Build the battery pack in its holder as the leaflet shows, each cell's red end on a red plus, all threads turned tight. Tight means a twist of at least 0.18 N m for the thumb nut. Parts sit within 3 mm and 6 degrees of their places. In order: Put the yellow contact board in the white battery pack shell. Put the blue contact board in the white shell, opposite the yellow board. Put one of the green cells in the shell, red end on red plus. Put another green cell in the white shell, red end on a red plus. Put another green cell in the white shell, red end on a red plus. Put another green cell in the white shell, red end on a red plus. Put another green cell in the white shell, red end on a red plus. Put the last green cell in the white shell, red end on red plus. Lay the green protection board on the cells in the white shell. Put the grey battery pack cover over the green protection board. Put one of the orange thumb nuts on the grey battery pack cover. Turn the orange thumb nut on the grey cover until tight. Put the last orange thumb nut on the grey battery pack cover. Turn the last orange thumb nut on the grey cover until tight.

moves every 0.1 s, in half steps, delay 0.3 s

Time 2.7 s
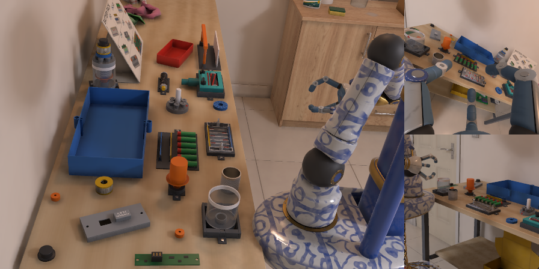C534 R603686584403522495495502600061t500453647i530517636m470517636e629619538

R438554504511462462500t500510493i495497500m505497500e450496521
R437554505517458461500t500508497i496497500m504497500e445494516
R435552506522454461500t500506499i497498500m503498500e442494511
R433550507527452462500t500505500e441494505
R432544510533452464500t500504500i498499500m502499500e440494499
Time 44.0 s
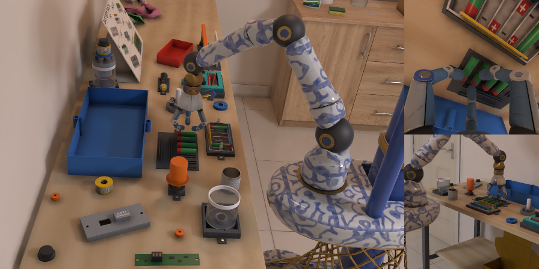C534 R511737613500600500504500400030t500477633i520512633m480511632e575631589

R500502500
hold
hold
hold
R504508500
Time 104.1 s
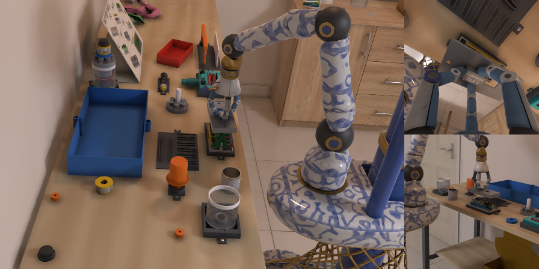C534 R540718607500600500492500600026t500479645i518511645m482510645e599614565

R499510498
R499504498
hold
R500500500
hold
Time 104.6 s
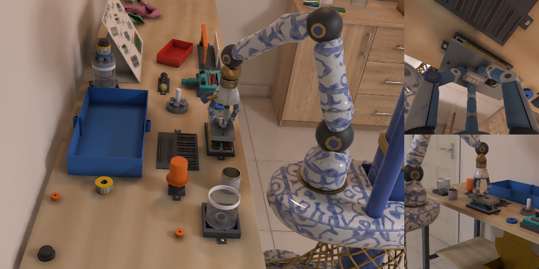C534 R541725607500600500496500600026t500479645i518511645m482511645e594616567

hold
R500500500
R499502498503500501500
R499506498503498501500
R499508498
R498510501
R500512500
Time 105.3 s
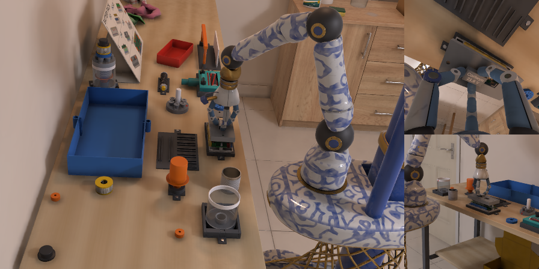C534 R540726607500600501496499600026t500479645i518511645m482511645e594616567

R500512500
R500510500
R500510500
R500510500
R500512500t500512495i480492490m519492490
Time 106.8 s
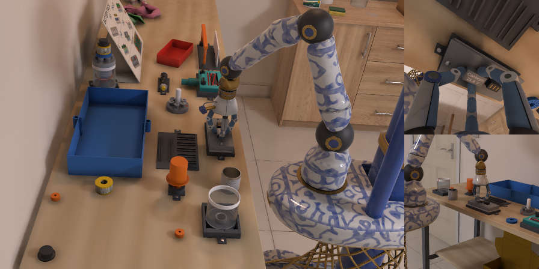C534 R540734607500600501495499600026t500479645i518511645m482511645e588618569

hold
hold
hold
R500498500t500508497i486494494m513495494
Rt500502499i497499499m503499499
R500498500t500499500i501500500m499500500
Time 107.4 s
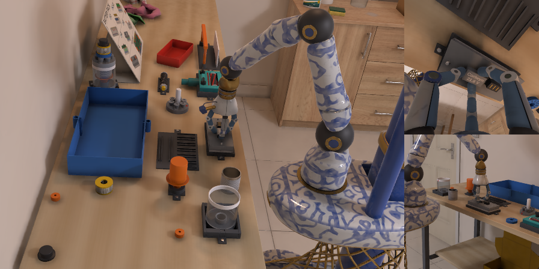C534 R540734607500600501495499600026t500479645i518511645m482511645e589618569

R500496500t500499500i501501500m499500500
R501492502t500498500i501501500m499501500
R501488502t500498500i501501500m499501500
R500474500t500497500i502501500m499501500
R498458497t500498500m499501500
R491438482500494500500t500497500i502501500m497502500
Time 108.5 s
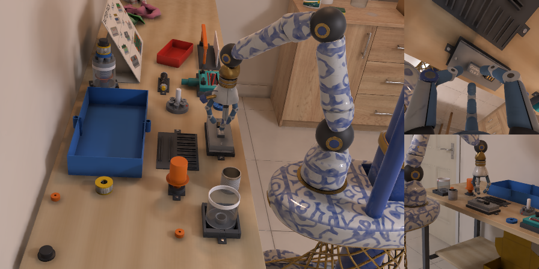C534 R538721603499600502491498600037t500473646i523513646m477514646e597615565

R470482377497474499500
R478486375497474499500m499500500
R482492374497472499500i501500500
R482496374498472501500
R476500376499472506500
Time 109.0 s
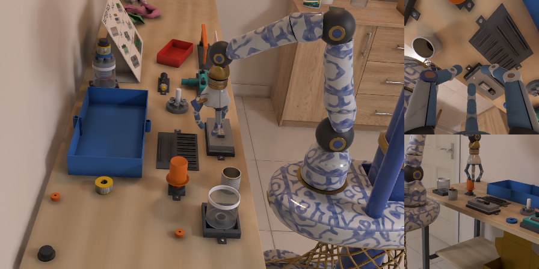C534 R528710575500600501470499596041t500471647i524514647m476514646e600614559

R471502379496472509500
R469508380493472516500
R468512378494472520500
R469518380493472519500
R468526381494474513500
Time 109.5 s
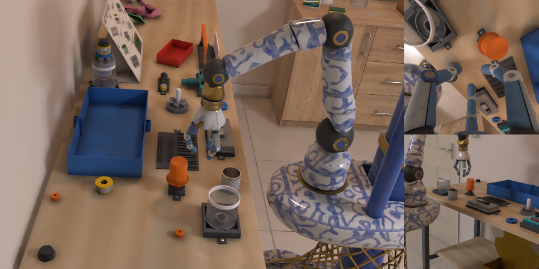C534 R521709542497600500447498585042t500471647i525514647m475514646e597615553

R466542387498476501500
R468554393504476488500
R473568416507480481500
R480576442507486481500
R488568470505490490500
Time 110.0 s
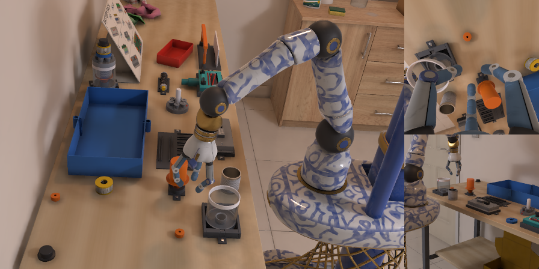C534 R512715510487599495428494569042t500471647i525514647m475514646e586619545

R494554487502492496500
R500534496
R500520500
R499512503
hold
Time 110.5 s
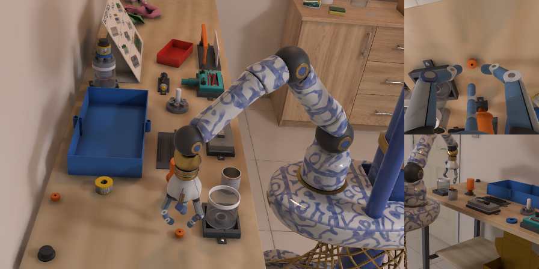C534 R507732496500600500419500559042t500471647i525514647m475514646e568632534

hold
R500500500
hold
hold
R499506498
R498514497
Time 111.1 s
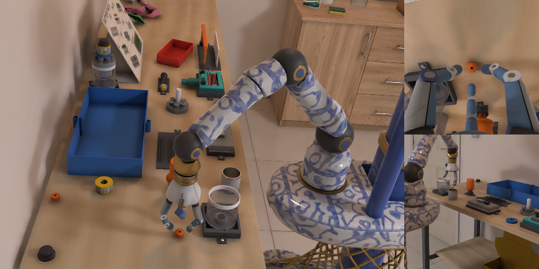C534 R507736496500600500419500559042t500471647i525514647m475514646e567633533

R498522497501500497500
R499526498
R500524500500500500500
R500518500
R500512500
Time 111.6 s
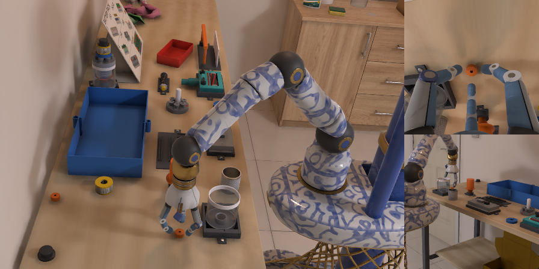C534 R507739495501600500419501559042t500471647i525514647m475514646e566635533

R500508500
hold
hold
hold
Rt500505500i495497500m505498500
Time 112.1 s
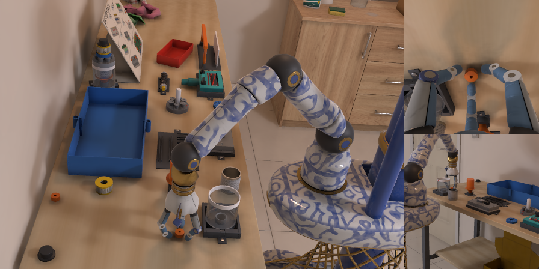C534 R507743495500600500419500559042t500471647i525514647m475514646e564636532

Rt500511500i490495500m510495500
Rt500512500i489494500m510494500
Rt500502499i497498499m503498499
Rt500507497i490494496m509494496
Rt500513494i483491491m517490491
Rt500517492i479488487m521488488
hold
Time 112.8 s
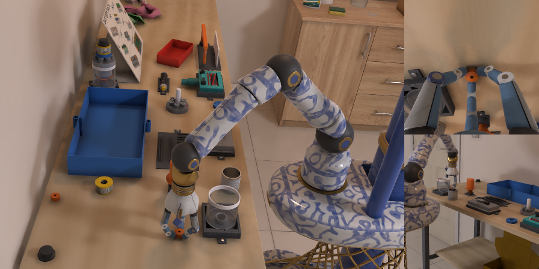C534 R507743495500600500419500559023t500481647i517510647m483510647e564636532

R500498500i480489488
R500496500
R500486500500498500500
R501472502500496500500
R502450503498486504500
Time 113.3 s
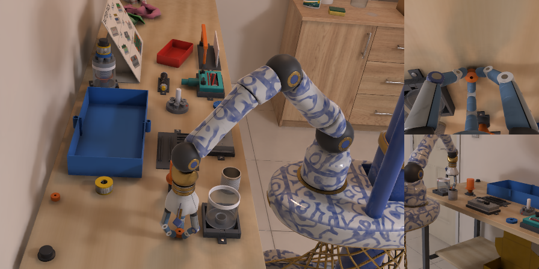C534 R507743495500600500419500559019t500482646i515508646m484509646e564636532

R503426508495472510500
R509414518493458519500
R511410529492450529500
R517418546495444529500
R524428568503436527500
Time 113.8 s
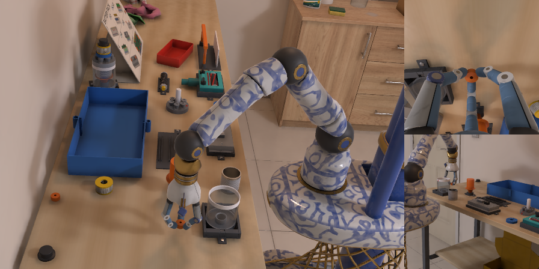C534 R507733496497600498413498550019t500482646i515508646m484509646e569631535

R527444584513428518500
R530462592521426503500
R528482593524426492500
R526494590523428483500
R527498587520428480500
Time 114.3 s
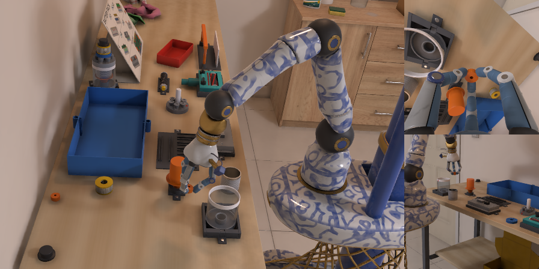C534 R512712510478597490403477496019t500482646i515508646m484509646e591617550

R526500590517426482500
R530500597512420485500
R531500601507416489500
R532500603505416492500
R534502606503414498500
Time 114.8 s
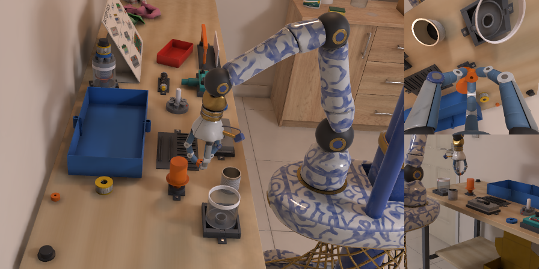C534 R520710534494600498426494433019t500482646i515508646m484509646e596615556

R536502610503414501500
R535500612503414501500
R534506613502416499500
R534516613503422501500
R531532601503432501500
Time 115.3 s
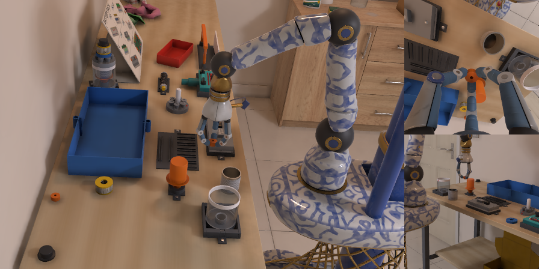C534 R530710562499600499495499400019t500482646i515508646m484509646e604613559

R527546580504442500500
R518554555503456498500
R510550531502470499500
R506538513501482502500
R502524503501492502500
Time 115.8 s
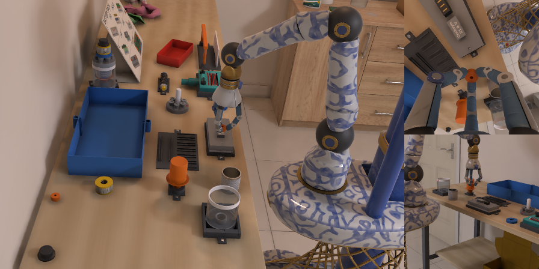C534 R539716588500600499558500419019t500482646i515508646m484509646e604613563

R500514500
R500508500
hold
hold
hold
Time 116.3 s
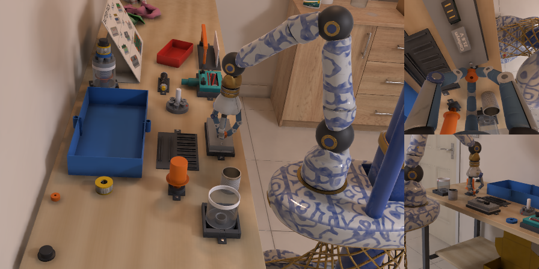C534 R541725593500600500570500429019t500482646i515508646m484509646e600614567

R498502501500498500500
R500506504
R501508509
R501508509
R500508507
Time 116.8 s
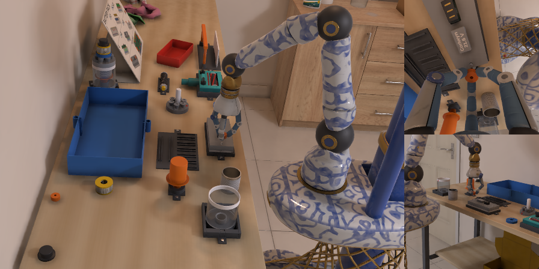C534 R540726593500600500570500429019t500482646i515508646m484509646e600614567

R499510503
R500510500
R500510500
R500510500
R500512500
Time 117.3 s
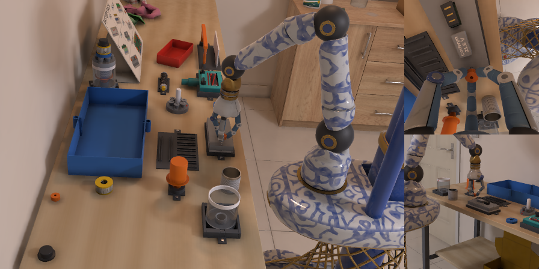C534 R541729594500600500571500429019t500482646i515508646m484509646e598615568

R500510500
R502510499
R502510499
R500512500i481490489m520489488
hold
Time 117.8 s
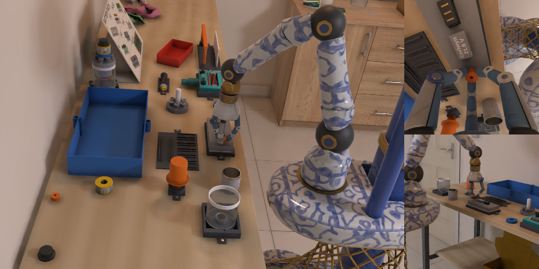C534 R541732594500600500571500429019t500482646i515508646m484509646e596615569

R500498500
hold
hold
hold
hold
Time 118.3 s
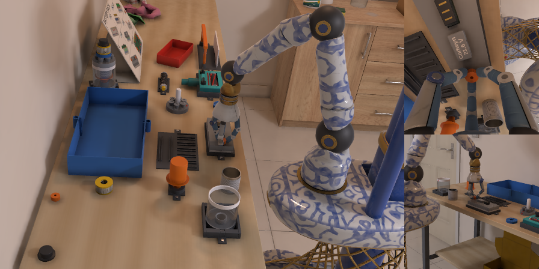C534 R541733594500600500571500429019t500483645i515509646m485509646e596616570

hold
R501500502500514500500
R501500502500532500500
R501500502500550500500
R501500502500566500500
R501500502500586500500
R501500502499600498500
R501500502499606498500
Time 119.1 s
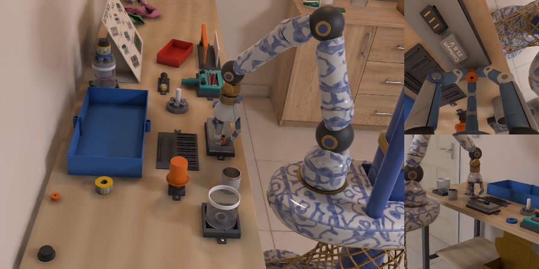C534 R541733594500600500549500413019t500483645i515509646m485510646e596616569

R501500502500608500500
R502500499500606500500
R502500499500608500500
R502500499499608498500
R500500500498606501500
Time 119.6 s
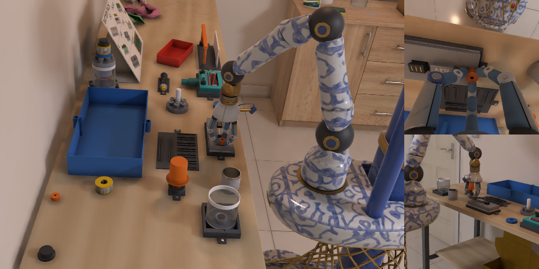C534 R541733594500600500459500409019t500483645i515509646m485510646e595616567

R500502500498608501500m519487488
R500500500500608500500
R500500500499606498500
R500502500500608500500
R500502500500608500500
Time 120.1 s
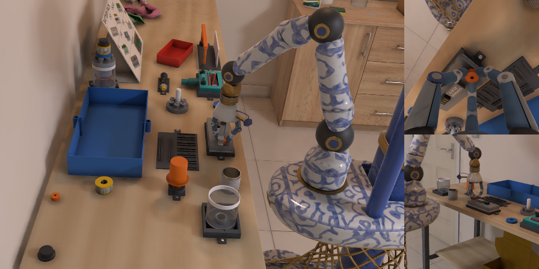C534 R541733594500600500401500484019t500483645i516509646m485510646e594616566

R500500500498608501500
R500500500498606501500
R500500500500606500500
R500502500499606498500
R498502501500608500500
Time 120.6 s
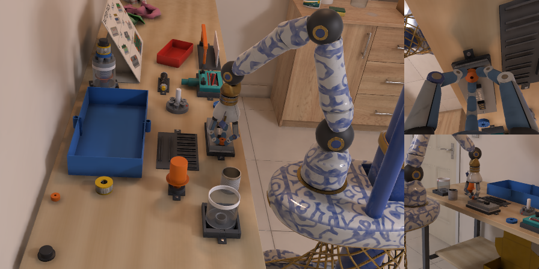C534 R541733594500600500433500574019t500483645i516509646m485510645e593616564

R498500501500608500500
R500500500500608500500
R498502501500606500500
R498502501500608500500
R499502503500606500500
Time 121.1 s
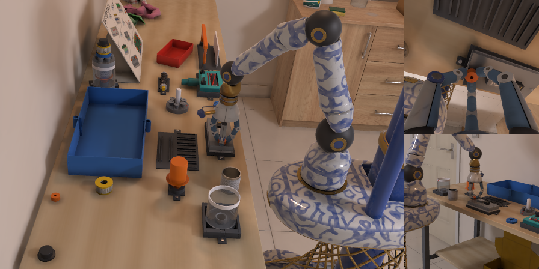C534 R541733594500600500525500597019t500483645i515509646m485509645e592616561

R499502503500608500500
R501500502500608500500
R501500502500604500500
R499502503500586500500
R499502503500566500500
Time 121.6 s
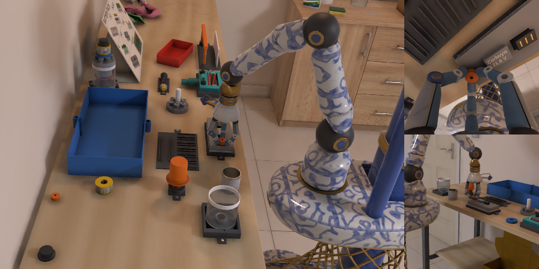C534 R541733594501600500595499532019t500483645i515509646m484509645e590617558

R501500502500536500500
hold
R501502502500502500500
hold
Rt500511495i485493492m515490491
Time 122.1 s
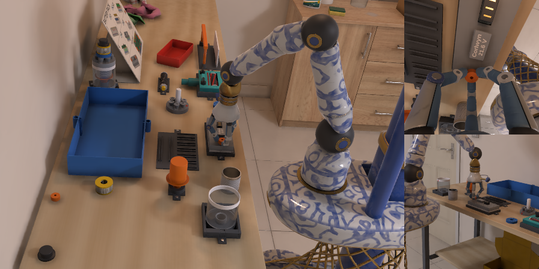C534 R541733594500600500597500474019t500483645i515509646m484509646e589617556

Rt500504499i495497498m505497498
Rt500499500i501500500m500501500
Rt500499500i501500500m499501500
Rt500498500i502501500m499501500
Rt500498500i502501500m499501500
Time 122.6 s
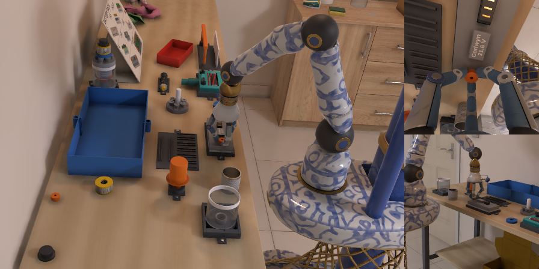C534 R541733594500600500596500473022t500481646i516509646m483510646e589617556

R500500500i502501500
hold
R500498500500496500500
R500498500500482500500
R500498500500462500500
R502496499500428500500
R502494499500396500500
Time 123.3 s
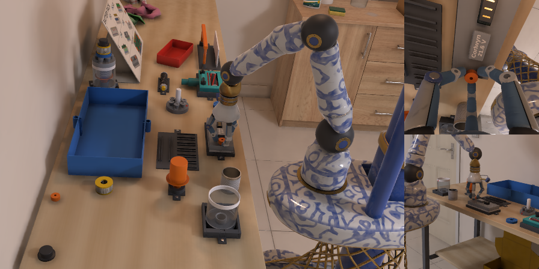C534 R541733594500600500597500474026t500479646i518511646m481511646e589617556

R500494500501382502500i501500500
R500496500501380502500
R500498500500380500500
R500498500502380499500
R500498500502378499500
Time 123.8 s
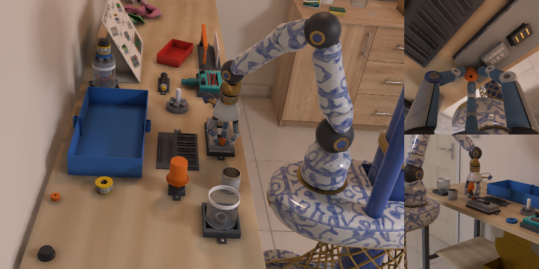C534 R541732594500600500589500545027t500479646i518511646m481511646e591616559

R500500500500380500500
R500500500500380500500t500499500i501501500m499500500
R500500500500380500500
R500500500500380500500t500498500
R500500500500380500500m499501500
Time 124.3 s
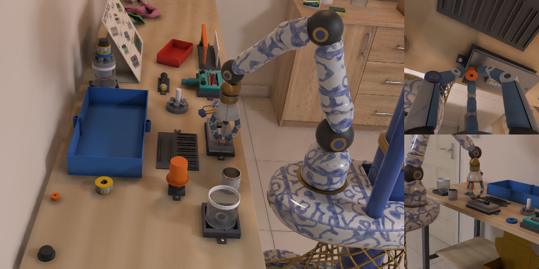C534 R541732594500600501499499600027t500479646i519511646m481511646e593616562

R500500500500380500500
R500500500500380500500i501500501
R500500500502380499500t500499501
R500500500502378499500
R500500500500380500500m499500500
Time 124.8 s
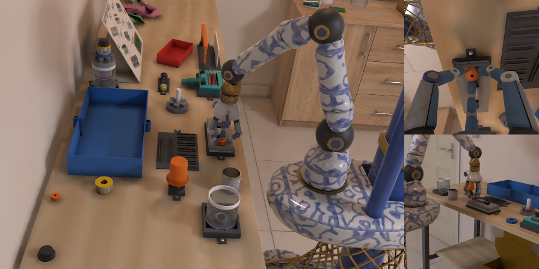C534 R541732594500600500410500544030t500477646i520512646m480512646e594615564

R500500500500380500500
R500498500500380500500
R500498500500378500500
R500500500501378502500
R500500500501380502500
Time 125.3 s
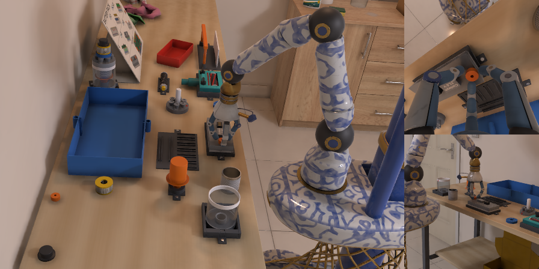C534 R541732594500600500421500439032t500476647i521512647m479512646e595615566

R500500500500380500500
R500502500502382499500
R500504500501400502500
R500504500500424500500
R500502500500456500500
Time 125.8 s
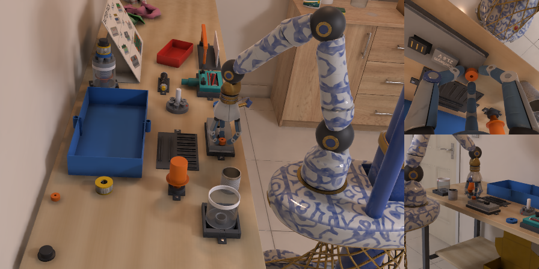C534 R541732594500600500520500402032t500476647i521512647m479512646e596615568

hold
hold
hold
R500500500500504500500t500504500i497499500m502499501
R500500500500508500500t500506500i495498500m504498501
